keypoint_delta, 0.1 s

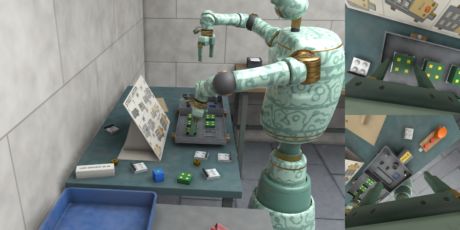R 187 483 1983, -1 100 0, 57 1 82, 110. L 91 721 1539, -25 97 3, 9 0 100, 66. Base. Camera 792, 0 39 92, 100 0 0

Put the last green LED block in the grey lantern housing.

R500500500 L498475498501501499504501498 B500500500
